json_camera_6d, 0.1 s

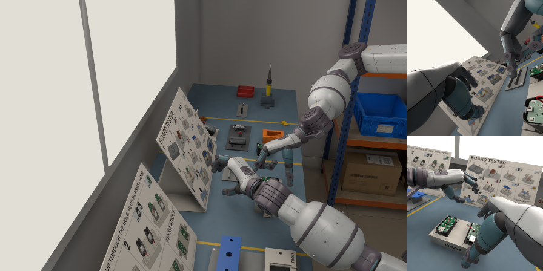R 231 146 1376, -21 97 10, -98 -21 5, 83, tips 21 -12 152, 22 127 154, 8 54 92. L 63 146 1311, -51 37 78, 29 92 -24, 57, tips 21 -19 153, 30 -97 155, 5 -97 154. Base. Camera 1660, 0 -87 -49
{"right": {"position": [0.231, 0.146, 1.376], "rotation": [-0.075, 0.090, -0.993, -0.976, -0.212, 0.054], "gripper": 0.083, "thumb": [0.021, -0.012, 0.152], "index": [0.022, 0.127, 0.154], "middle": [0.008, 0.054, 0.092]}, "left": {"position": [0.063, 0.146, 1.311], "rotation": [0.806, -0.103, 0.583, 0.295, 0.924, -0.245], "gripper": 0.057, "thumb": [0.021, -0.019, 0.153], "index": [0.030, -0.097, 0.155], "middle": [0.005, -0.097, 0.154]}, "base": [0.000, 0.000, 0.000]}

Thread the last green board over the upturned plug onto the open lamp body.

{"right": {"position": [0.232, 0.145, 1.376], "rotation": [-0.075, 0.089, -0.993, -0.975, -0.213, 0.054], "gripper": 0.086, "thumb": [0.022, -0.014, 0.152], "index": [0.022, 0.130, 0.153], "middle": [0.008, 0.055, 0.093]}, "left": {"position": [0.063, 0.147, 1.311], "rotation": [0.806, -0.103, 0.583, 0.295, 0.924, -0.245], "gripper": 0.057, "thumb": [0.021, -0.019, 0.153], "index": [0.030, -0.097, 0.155], "middle": [0.005, -0.097, 0.155]}, "base": [0.000, 0.000, 0.000]}
